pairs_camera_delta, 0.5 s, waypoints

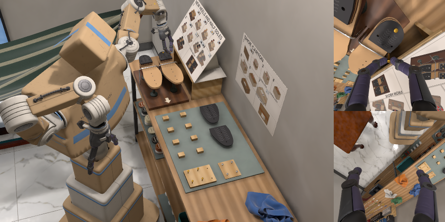R -221 158 1406, -2 70 71, 51 -61 61, 126, tips 0 -74 146, 0 74 147. L 19 -351 2328, 27 77 57, 46 -63 63, 5, tips 0 10 147, 0 -12 147. Base. Camera 1619, 1 -70 -72

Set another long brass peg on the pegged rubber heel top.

R: position x=+0 y=+1 z=+0 thumb thumb_x=+0 thumb_y=+0 thumb_z=+0 index index_x=+0 index_y=+0 index_z=+0 | L: position x=-2 y=-7 z=+10 rotation rx=+0.8 ry=-0.6 rz=-0.3 grip=-5 thumb thumb_x=+0 thumb_y=-5 thumb_z=-2 index index_x=+0 index_y=+8 index_z=-3 | base forward=+0 left=+0 turn_left=+0.0
